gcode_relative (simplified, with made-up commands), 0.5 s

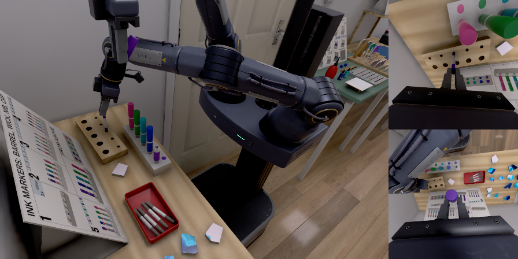R 553 -69 400, 0 1 -100, 7 100 1, 19. L 546 -259 123, 29 -10 -95, 32 95 0, 8. Base. Camera 760 401 631, -54 -54 -65, -77 62 12

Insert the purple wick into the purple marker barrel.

T1 G91 G1 X-0.1 Y0.1 Z0.1 A0.0 B0.0 C0.0 S0.0
T2 G91 G1 X-16.3 Y78.4 Z74.8 A-0.3 B-1.0 C-0.1 S0.0
